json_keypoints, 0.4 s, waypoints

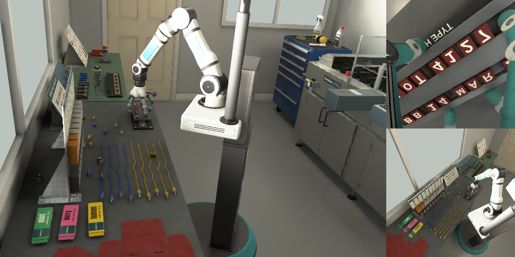R 505 -122 43, 0 0 -100, 89 45 0, 102, tips 0 -60 147, 88 -29 145, 35 47 147, -35 47 147, -100 -32 140. Base. Camera -221 1751 883, 19 -89 -42, -97 -24 8
{"arm": {"points": [504.8, -122.3, 162.8, 449.8, -149.7, 43.0, 559.2, -94.9, 42.7], "thumb": [0.0, -60.1, 146.6], "index": [88.4, -29.0, 144.7], "middle": [34.7, 47.1, 146.7], "ring": [-35.2, 47.4, 146.6], "little": [-99.9, -32.4, 140.0]}, "base": [0.0, 0.0, 0.000]}

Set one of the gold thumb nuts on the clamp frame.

{"arm": {"points": [504.8, -122.5, 167.5, 444.6, -152.5, 47.6, 564.4, -92.6, 47.3], "thumb": [0.0, -65.0, 146.6], "index": [106.3, -34.9, 134.1], "middle": [38.8, 52.6, 146.7], "ring": [-38.2, 51.9, 146.6], "little": [-110.1, -36.1, 131.6]}, "base": [0.0, 0.2, 0.000]}
